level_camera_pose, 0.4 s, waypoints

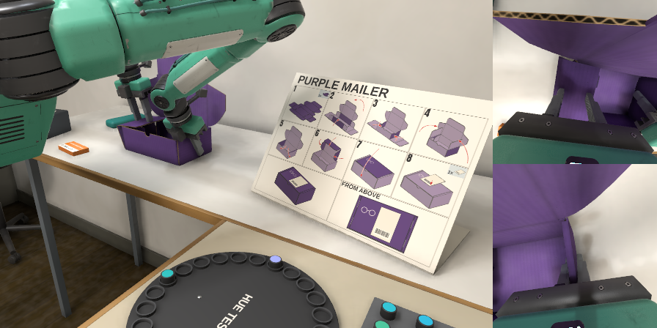R -140 375 1004, 27 89 38, 83 -1 -56, 9. L -319 307 1115, 17 98 11, 83 -9 -55, 43. Base. Camera 398, 0 38 92, 100 -1 0
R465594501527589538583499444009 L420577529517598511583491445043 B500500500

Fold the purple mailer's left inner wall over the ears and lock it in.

R465594501526588539583500444007 L421582530519595526584498446037
